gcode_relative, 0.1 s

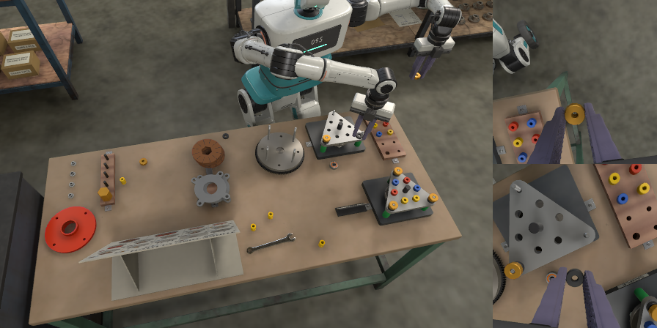R 470 15 153, 0 -1 -100, 76 65 -1, 25. L 340 381 174, 0 0 -100, 31 95 0, 29. Base. Camera 980 -695 1157, -48 24 -84, 44 90 0

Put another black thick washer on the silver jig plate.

T1 G91 G1 X-8.4 Y14.8 Z-4.6 A-0.1 B0.2 C1.4 S0.0
T2 G91 G1 X0.0 Y0.0 Z0.0 A0.0 B0.0 C0.0 S0.0
